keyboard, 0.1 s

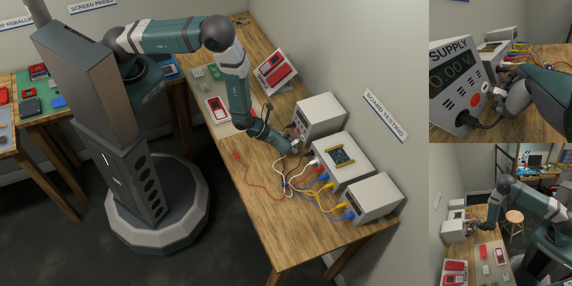R 278 1086 733, 70 62 36, 43 4 -90, 4, tips 17 33 107, 18 58 108, 6 45 63. Base. Camera 1908, -2 83 56, 100 2 0

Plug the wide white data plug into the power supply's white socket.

> r1 k1 j1 x4
